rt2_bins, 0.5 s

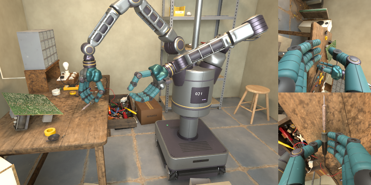R 243 -838 818, -1 1 -100, -40 -92 0, 20, tips 0 -25 231, 37 23 234, 0 24 234, -37 24 234. L 493 -573 952, 29 -87 -40, 12 -38 92, 31, tips 0 31 232, 37 -28 235, 0 -28 235, -37 -28 234. Camera 1512 -675 1347, -92 12 -36, 13 99 0

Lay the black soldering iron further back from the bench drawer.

0 142 97 112 128 127 92 248 128 128 128 128 128 128 128 128 128 128 128 128 128 128 128 128 128 128 216 128 128 128 128 128 128 128 128 128 128 128 128
